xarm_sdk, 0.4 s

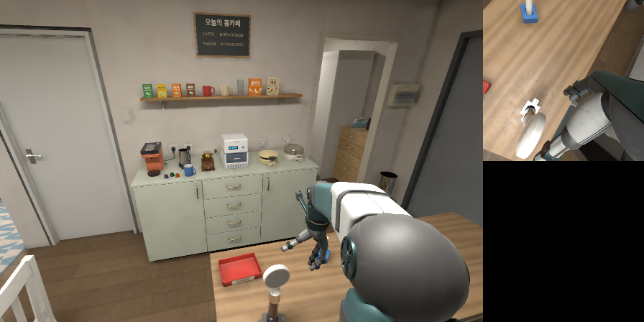R 473 -139 319, 11 59 -80, -15 -78 -60, 96, tips 15 -12 123, 21 106 124, 4 106 125. Base. Camera 30 151 856, 90 -21 -39, -23 -97 0
arm.set_servo_cartesian([472.9, -139.4, 319.2, -143.0, 0.2, -11.0])
arm.set_gripper_position(850)
arm.move_thumb(15.0, -12.0, 123.1)
arm.move_index(21.2, 105.6, 124.2)
arm.move_middle(4.1, 106.3, 125.3)
base.move(0.0, 0.0, 0.0)

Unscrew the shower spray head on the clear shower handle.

arm.set_servo_cartesian([475.8, -124.5, 302.6, -143.0, 0.1, -8.4])
base.move(-0.1, 0.0, 0.0)
